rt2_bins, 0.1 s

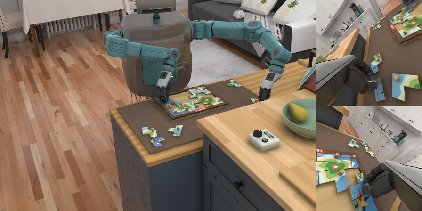R 467 -41 51, 6 0 -100, 72 -69 5, 5, tips 15 35 124, 23 55 125, 6 55 125. L 643 404 59, 0 0 -100, -65 76 0, 18, tips 15 -30 125, 24 -63 126, 6 -63 125. Base. Camera 2191 -370 968, -87 15 -48, 20 98 -6

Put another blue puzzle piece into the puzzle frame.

0 127 128 127 128 128 128 255 128 128 128 128 128 128 128 128 128 128 128 128 128 128 128 206 128 128 128 128 128 128 128 128 128 128 128 128
